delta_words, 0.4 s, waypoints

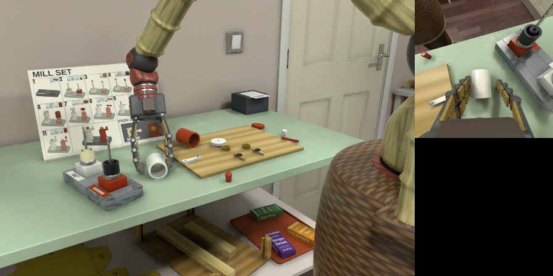R -146 361 841, 11 89 -44, -97 0 -25, 65. Camera 1253, -1 33 94, 100 2 0

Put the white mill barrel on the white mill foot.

R left 1 away 5 tipnear 16 tipright 4
